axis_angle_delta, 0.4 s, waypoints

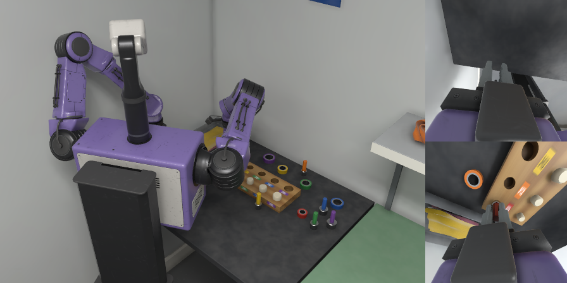R 591 -125 64, 0 0 -100, -98 -20 0, 15. L 360 100 168, 0 0 -100, -48 -88 0, 20. Base. Camera -874 -492 1159, 79 24 -57, 28 -96 -2

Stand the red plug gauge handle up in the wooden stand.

right position: 0.0 0.0 -0.2; rotation: -0.35 -0.91 0.23 0.1; gripper: 0.8
left position: 0.0 0.0 0.0
